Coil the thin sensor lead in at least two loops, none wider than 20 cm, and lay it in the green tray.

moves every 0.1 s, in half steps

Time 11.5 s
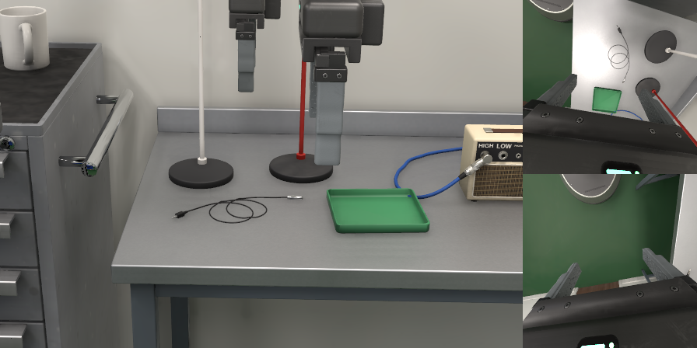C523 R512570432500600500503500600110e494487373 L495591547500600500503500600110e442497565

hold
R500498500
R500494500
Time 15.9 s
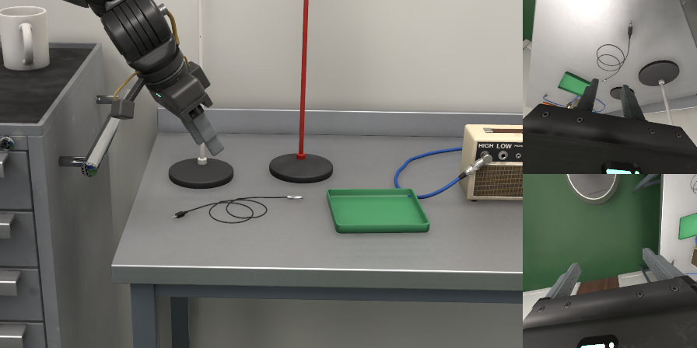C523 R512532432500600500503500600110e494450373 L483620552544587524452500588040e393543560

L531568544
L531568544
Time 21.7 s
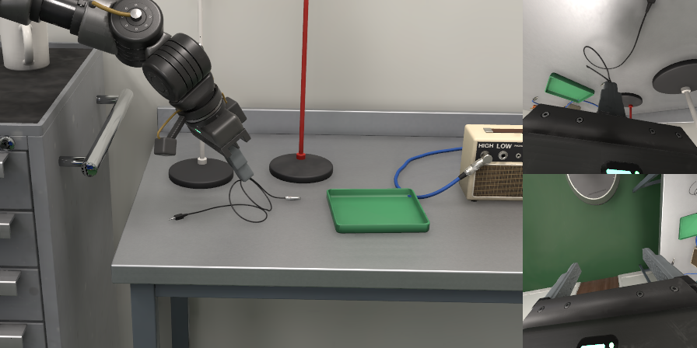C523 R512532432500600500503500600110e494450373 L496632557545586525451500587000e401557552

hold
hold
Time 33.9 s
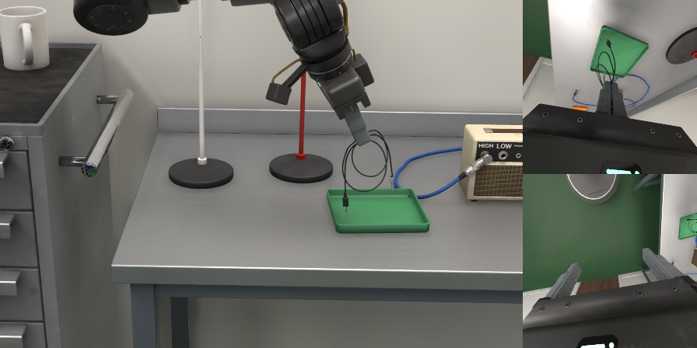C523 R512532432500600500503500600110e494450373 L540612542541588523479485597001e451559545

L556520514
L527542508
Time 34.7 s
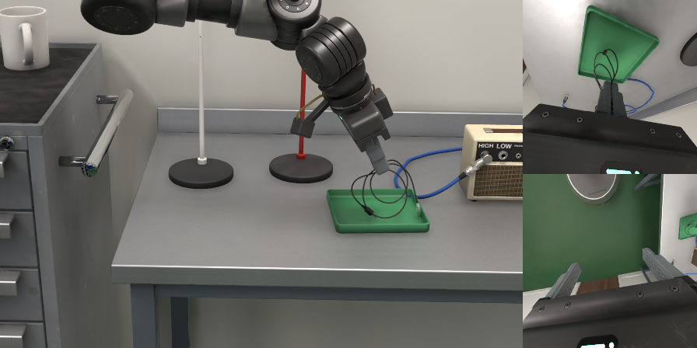C523 R512532432500600500503500600110e494450373 L546628552541588523479485597001e453559544

L494548538
L495546534
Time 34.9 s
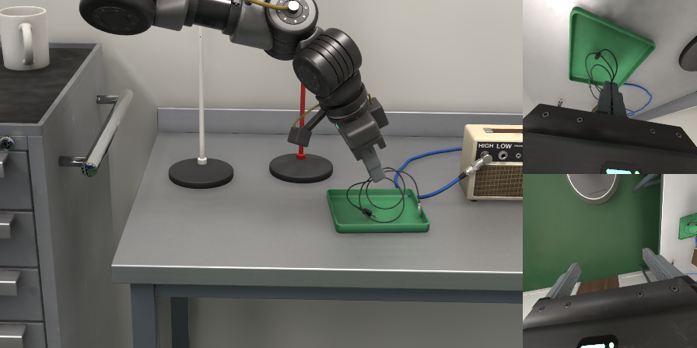C523 R512532432500600500503500600110e494450373 L546632555541588523479485597001e453559544

L496546530
L495544526
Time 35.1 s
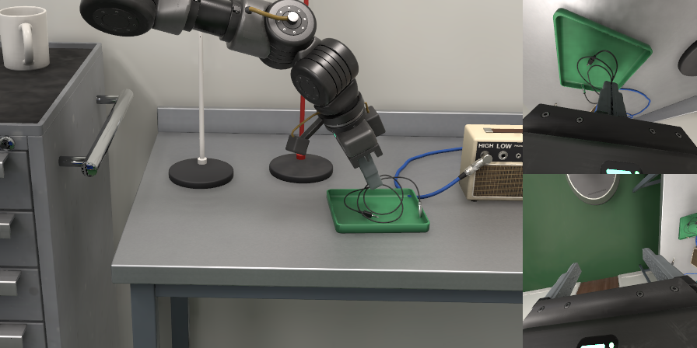C523 R512532432500600500503500600110e494450373 L545637558541588523479485597001e453559543

L498538516
L498528506
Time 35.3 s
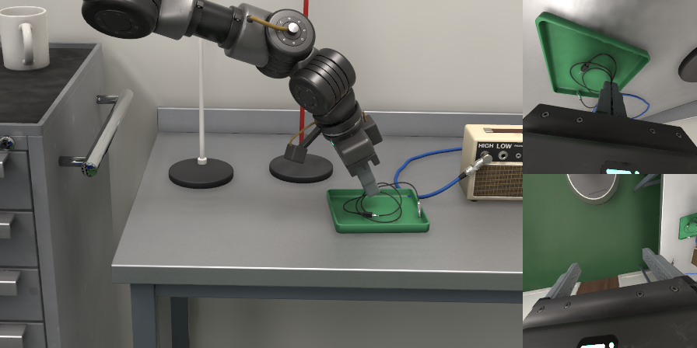C523 R512532432500600500503500600110e494450373 L545641560541588523479485597001e454560542

L500516500
hold
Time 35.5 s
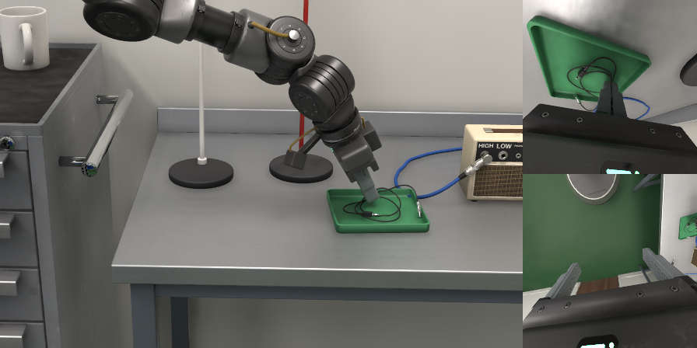C523 R512532432500600500503500600110e494450373 L545643560542588523479485597001e455560541

hold
hold
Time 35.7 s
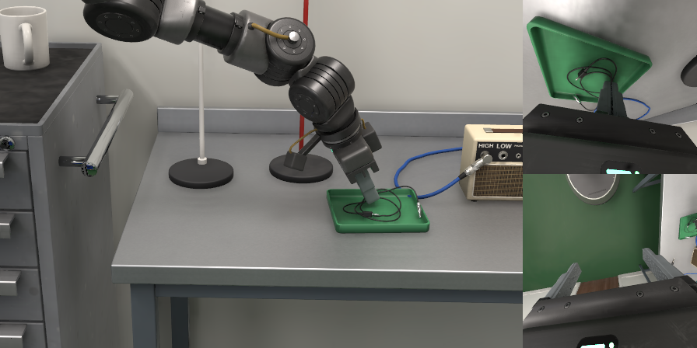C523 R512532432500600500503500600110e494450373 L545643560542588523479485597001e455560541

hold
hold
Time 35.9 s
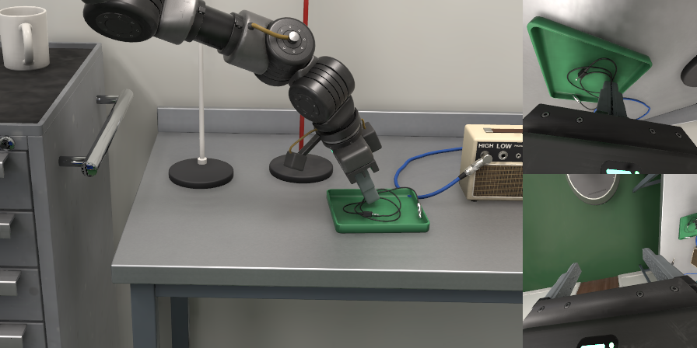C523 R512532432500600500503500600110e494450373 L545643560542588523479485596001e455560541

hold
hold
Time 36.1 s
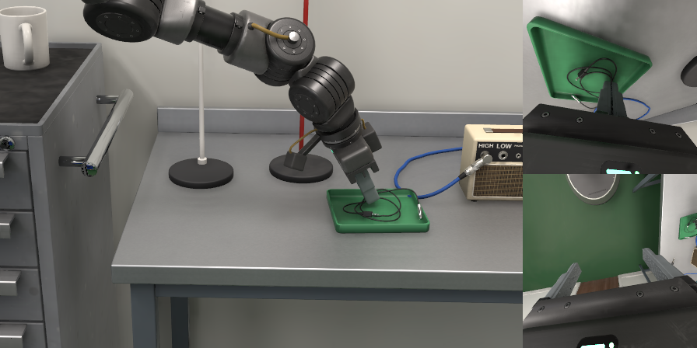C523 R512532432500600500503500600110e494450373 L545643560542588523479485596001e455560541

hold
hold
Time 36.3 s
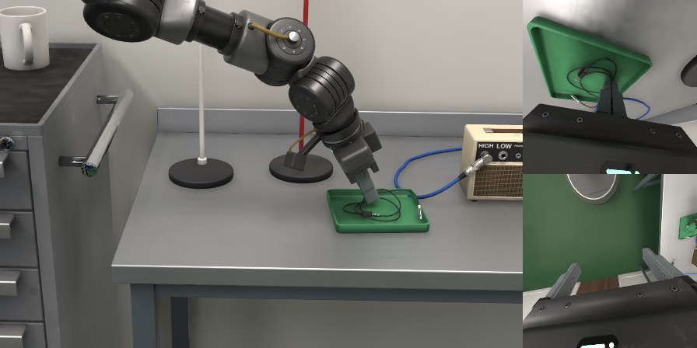C523 R512532432500600500503500600110e494450373 L545643560542588523479485596001e455560541

hold
hold
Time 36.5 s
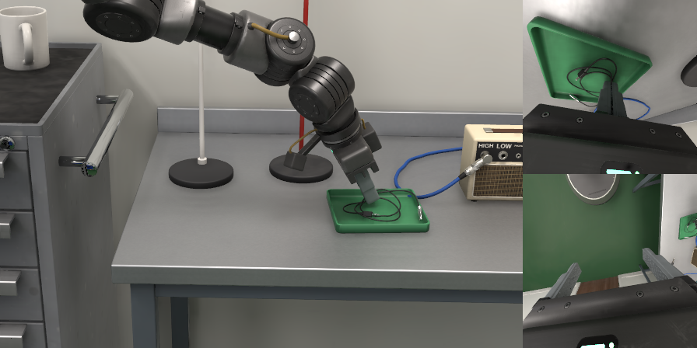C523 R512532432500600500503500600110e494450373 L545643560542588523479485596001e455560541

L496500499498504508500
L494502500496508513500
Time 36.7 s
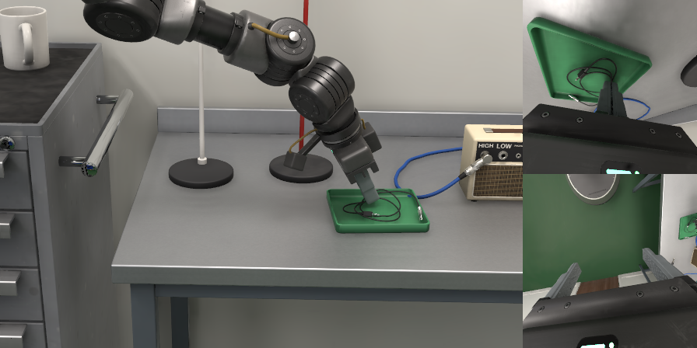C523 R512532432500600500503500600110e494450373 L545643560541588523480485597001e455560541

L494502500495510519500
L494504500492510521500
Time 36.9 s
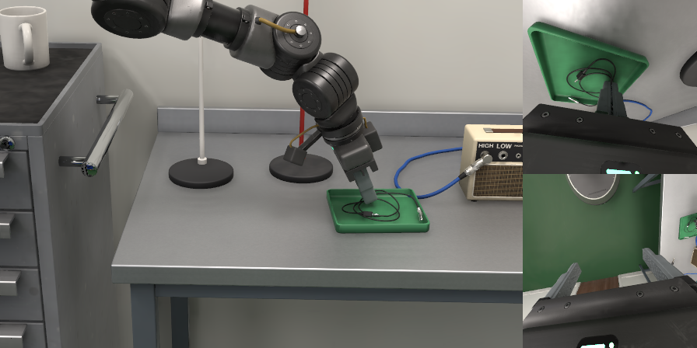C523 R512532432500600500503500600110e494450373 L544643560536591520484485598001e458559540

L494502500492510523500
L492500500492510523500
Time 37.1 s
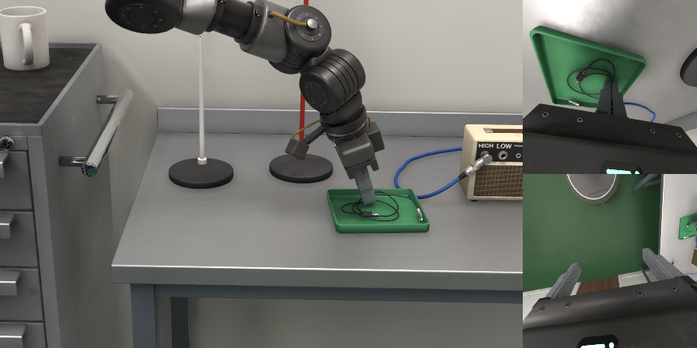C523 R512532432500600500503500600110e494450373 L544644560531594516488487598001e463556539

L492500500494510521500
L492500500495508517500
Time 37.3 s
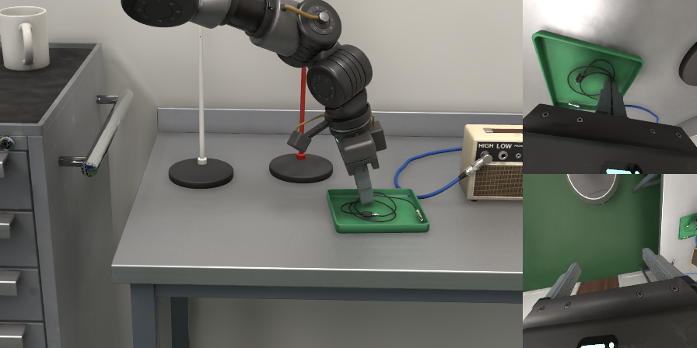C523 R512532432500600500503500600110e494450373 L543644560525596513492489599001e468554538

L494500498497506512500
hold
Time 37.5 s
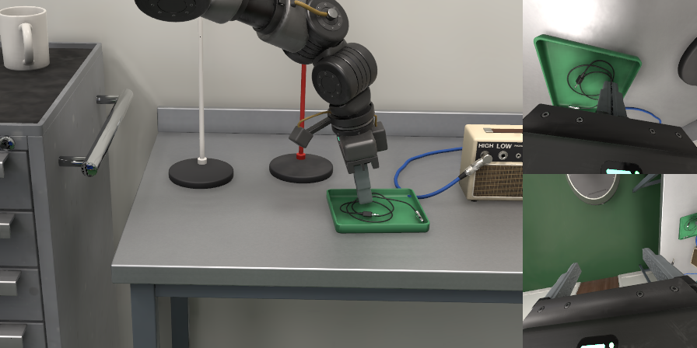C523 R512532432500600500503500600110e494450373 L542644560521597511494490599001e472552537

hold
hold
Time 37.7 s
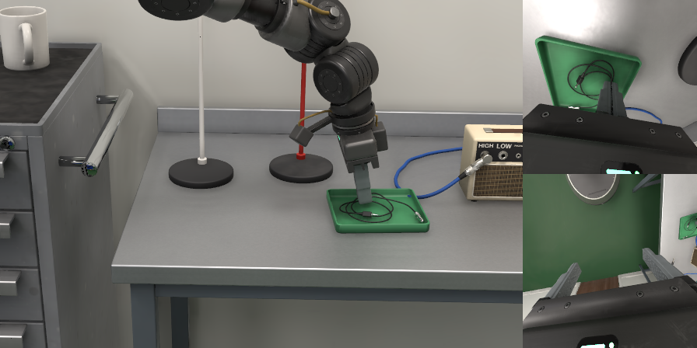C523 R512532432500600500503500600110e494450373 L542644560520597511495490599001e472552536

hold
hold
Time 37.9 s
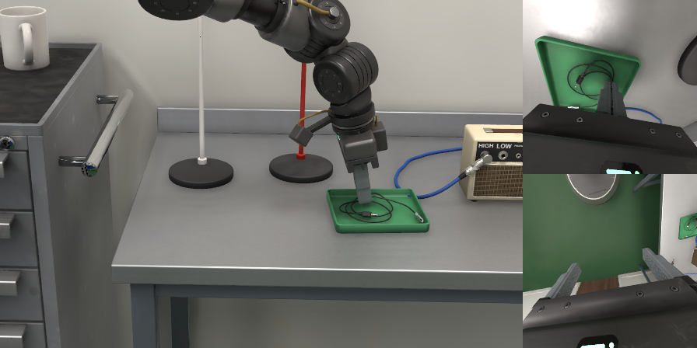C523 R512532432500600500503500600110e494450373 L542644560520597511495490599001e472552536

hold
hold
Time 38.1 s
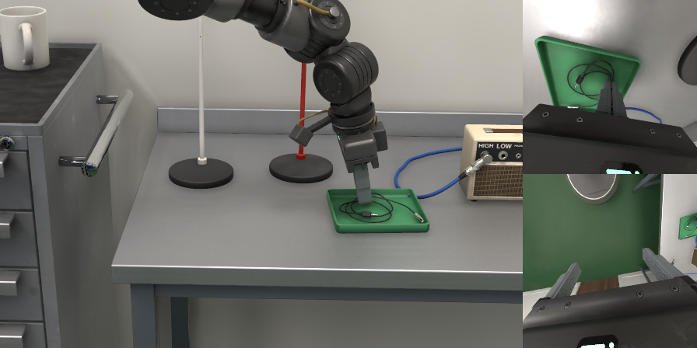C523 R512532432500600500503500600110e494450373 L542644560520597511495490599001e472552536

hold
hold
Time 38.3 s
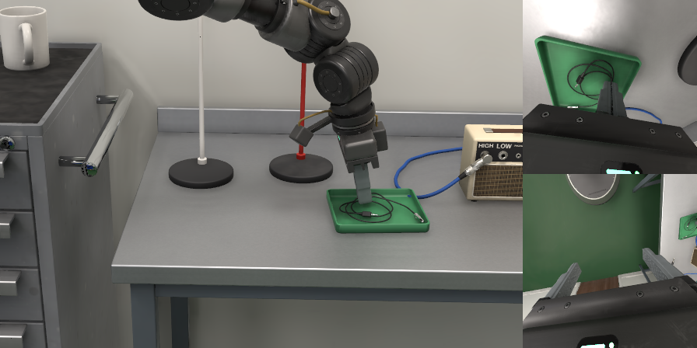C523 R512532432500600500503500600110e494450373 L542644560520597511495490599001e472552536

L500500500500500500517
hold
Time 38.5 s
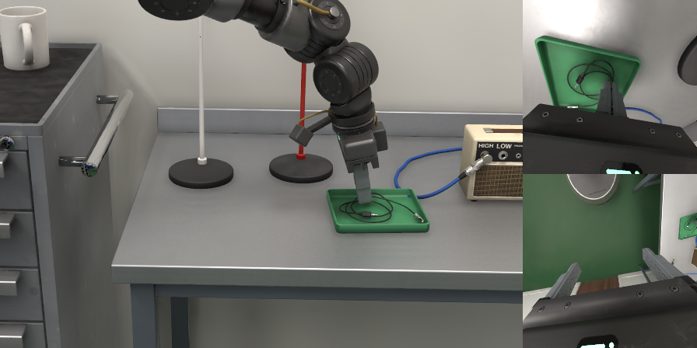C523 R512532432500600500503500600110e494450373 L542644560520597511495490599001e472552536

hold
hold
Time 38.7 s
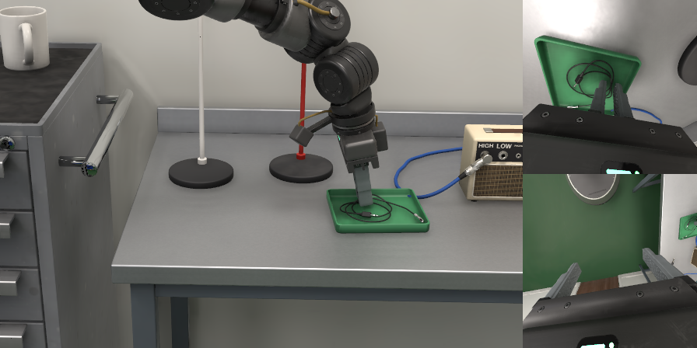C523 R512532432500600500503500600110e494450373 L542644560520597511495490599018e472552536

L500496500
L498482499
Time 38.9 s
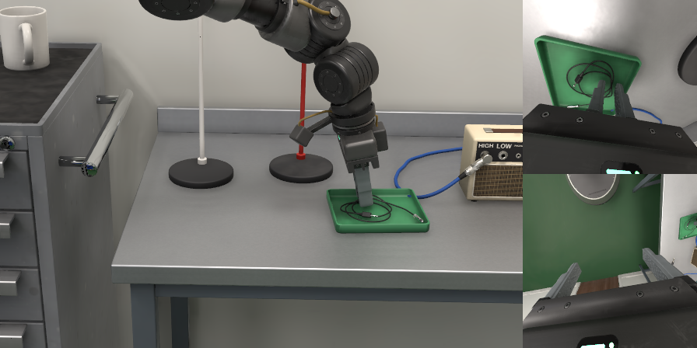C523 R512532432500600500503500600110e494450373 L542644560520597511495490599018e472552536

L499464498501500498511
L501448490502498492500
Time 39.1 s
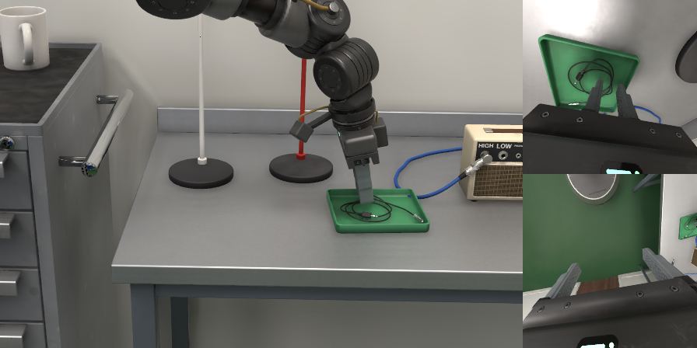C523 R512532432500600500503500600110e494450373 L542641560520597511495490599029e470551538

L504438478504498485512
L504440462507498475500
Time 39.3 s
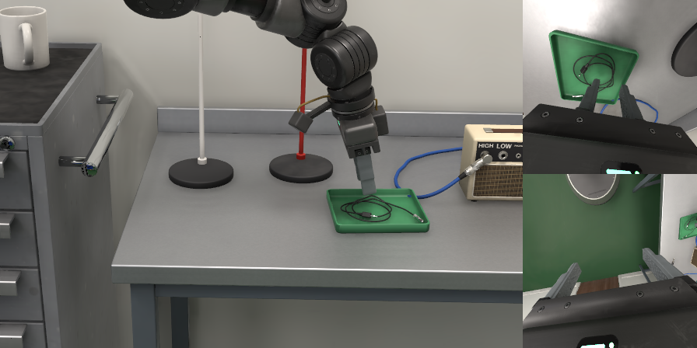C523 R512532432500600500503500600110e494450373 L543636559524596513494488599041e465553542

L506442448510498465513
L507444438511496461500
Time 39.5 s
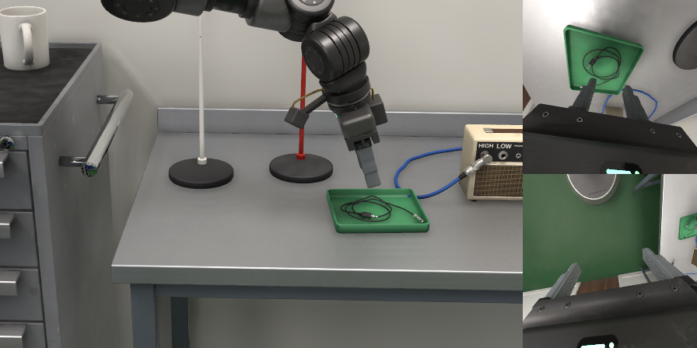C523 R512532432500600500503500600110e494450373 L543630554533593516492486599054e457555545

L506444440509496461506
L504452447507496467500e440508521
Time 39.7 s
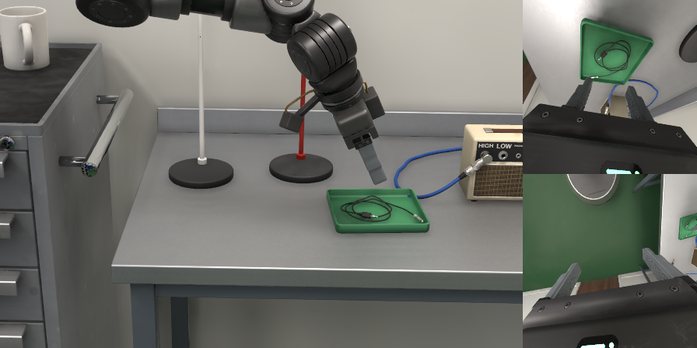C523 R512532432500600500503500600110e494450373 L544625549544587520488484598060e450557547

L503464461505498474500
L502480478502498484500
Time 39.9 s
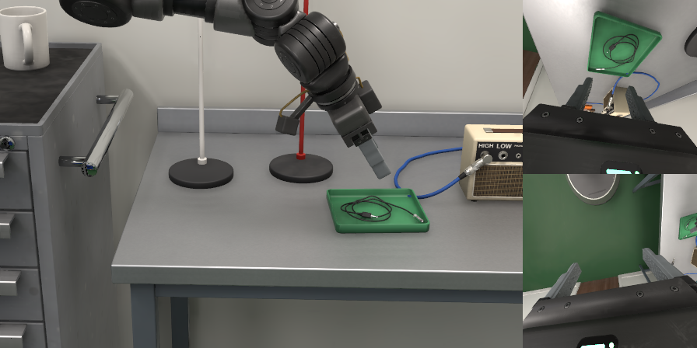C523 R512532432500600500503500600110e494450373 L544621545552583522486483598060e445557549

hold
L501498498501500498500
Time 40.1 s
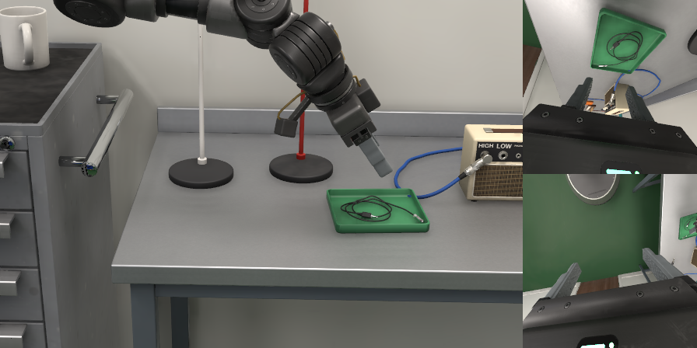C523 R512532432500600500503500600110e494450373 L544620544554581523485483597060e444558549

hold
L500500500
